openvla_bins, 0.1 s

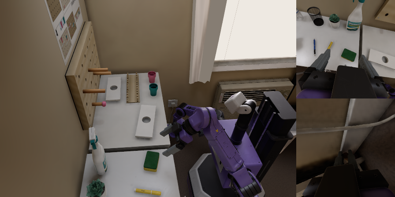R 124 278 2140, -53 -14 84, 37 85 37, 18. L 73 191 938, -69 56 45, -6 -67 74, 94. Base. Camera 1723, -2 -74 -67

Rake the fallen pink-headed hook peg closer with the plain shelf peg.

128 130 129 134 123 130 0 128 128 128 128 128 128 255 128 128 128
